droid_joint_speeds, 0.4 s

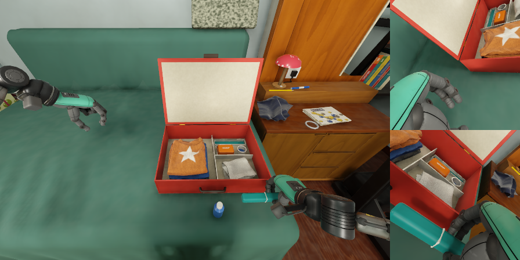R joints 71 84 -97 132 10 -47 82, 434 -266 106, 8 0 -100, 100 3 8, 22, tips 15 29 124, 24 65 125, 6 65 125, -10 42 56, -22 42 51. L joints 62 54 -27 77 84 -78 -40, 619 360 269, 1 0 -100, -69 73 -1, 34, tips 15 -23 125, 24 -71 125, 7 -72 126, -10 -40 66, -22 -39 59. Torso joints 142. Base. Head 0 27. Camera 207 0 623, 73 0 -68, 0 -100 0

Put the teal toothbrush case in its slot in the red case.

[0.19, -0.04, 0.22, 0.04, 0.48, -0.14, -0.28, 0.93, 0.000, 0.000, 0.000, 0.000, 0.000, 0.000, 0.000, 0.000, 0.000, 0.000, 0.000, 0.000, 0.000, 0.000, 0.000, 0.00, 0.00, 0.00, 0.00, 0.00, 0.00, 0.00, 0.65, 0.000, 0.000, 0.000, 0.000, 0.000, 0.000, 0.000, 0.000, 0.000, 0.000, 0.000, 0.000, 0.000, 0.000, 0.000, 0.000, 0.000, 0.000, 0.000, 0.00, 0.00]
